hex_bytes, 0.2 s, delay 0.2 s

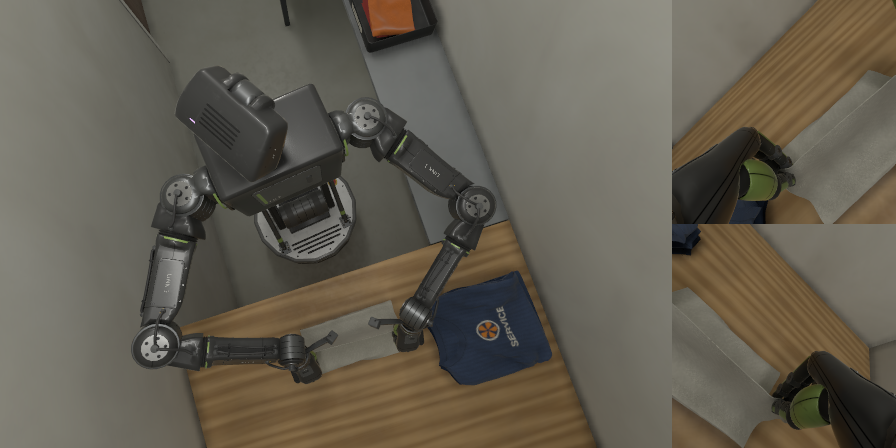R -71 1099 -256, -9 98 15, 37 17 -91, 0, tips 16 39 125, 22 50 126, 5 45 124, -13 47 122, -28 49 109. L 187 1104 -179, -5 98 17, -13 -17 98, 0, tips 17 -43 125, 24 -53 126, 6 -47 126, -13 -47 122, -28 -49 109. Base. Camera 1218, 0 99 13, 100 0 0

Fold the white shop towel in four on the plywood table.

7F388C8598518187F9FEB8008008008008008008008008008008008008008008007E97718537A88007FFFFF800800800800800800800800800800800800800800800800800800
